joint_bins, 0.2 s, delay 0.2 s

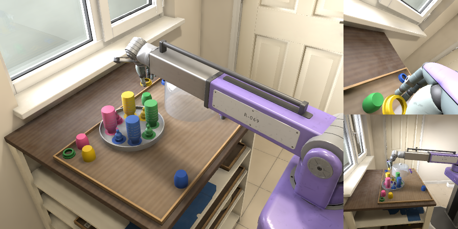R joints 9 92 223 -34 -70 57, 809 -206 158, -2 -6 -100, 49 -87 4, 36, tips 14 18 122, 21 68 123, 4 69 124, -12 62 119, -28 63 108. Torso joints 688. Base. Camera 37 669 856, 47 -64 -61, -82 -57 -3

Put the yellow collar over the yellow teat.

122 127 118 126 125 134 56 128 128 128 128 128 128 128 128 128 128 128 128 128 128 128 128 128 128 128
